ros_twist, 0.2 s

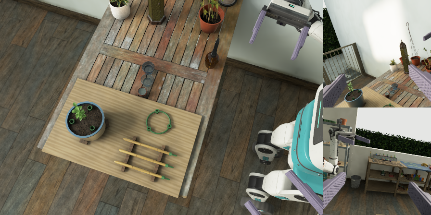R 356 -136 524, 13 99 -7, 99 -13 3, 128. L 302 314 568, 77 -63 -10, -64 -76 -11, 128. Base. Camera 536 456 1285, 12 -35 -93, -95 -31 0

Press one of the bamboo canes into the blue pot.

right_twist: {linear: {x: 0.002, y: 0.004, z: 0.001}, angular: {x: 0.00, y: 0.00, z: 0.00}}
right_gripper: {position: 0.128}
left_twist: {linear: {x: -0.001, y: 0.005, z: -0.003}, angular: {x: 0.00, y: 0.00, z: 0.00}}
left_gripper: {position: 0.128}
cmd_vel: {linear: {x: 0.147, y: 0.006}, angular: {z: 0.42}}
